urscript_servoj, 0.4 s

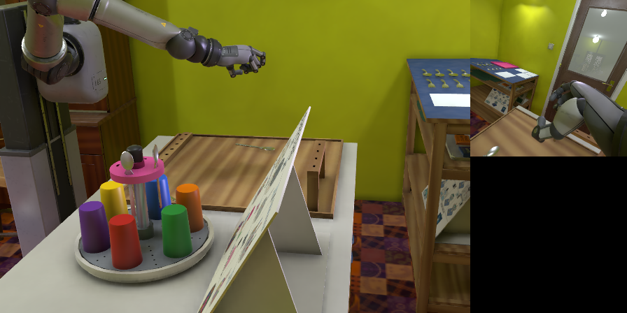R joints 147 39 20 104 -99 9 84, 588 -96 1060, 24 64 -73, 94 5 34, 24, tips 14 14 91, 13 64 92, 5 37 62, -8 34 55. Torso joints 727. Base. Camera 861 -1337 1336, -23 90 -37, 97 24 -4
servoj([2.5730, 0.6762, 0.3486, 1.8224, -1.7295, 0.1597, 1.4721])
rq_move(180)
set_thumb([0.014, 0.014, 0.091])
set_index([0.013, 0.064, 0.092])
set_middle([0.005, 0.037, 0.062])
set_ring([-0.008, 0.034, 0.055])
set_torso([0.727])
set_base([0.000, 0.000, 0.0000])

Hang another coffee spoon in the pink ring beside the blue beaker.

servoj([2.5840, 0.4983, 0.5445, 2.0571, -1.5990, -0.2982, 1.1263])
rq_move(181)
set_torso([0.725])
